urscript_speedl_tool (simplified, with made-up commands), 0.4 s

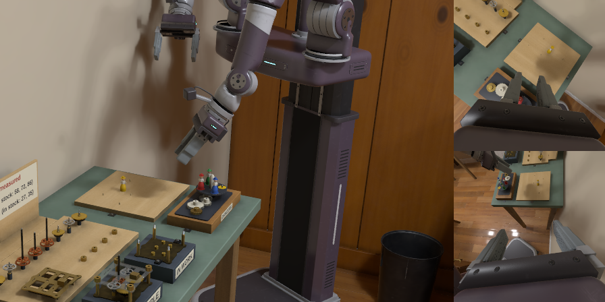R -115 498 2085, -4 73 -68, -99 4 9, 94. L -65 644 1686, -58 81 -9, -16 0 99, 33. Base. Camera 779, 2 35 94, 100 -6 0

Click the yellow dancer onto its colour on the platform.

right: speedl(in_tool([0.000, 0.001, 0.001, 0.00, 0.00, 0.00]), a=5)
right: rq_move(0)
left: speedl(in_tool([0.127, 0.101, 0.182, -0.16, 0.07, 0.23]), a=5)
left: rq_move(158)
set_base([0.000, 0.000, 0.000])
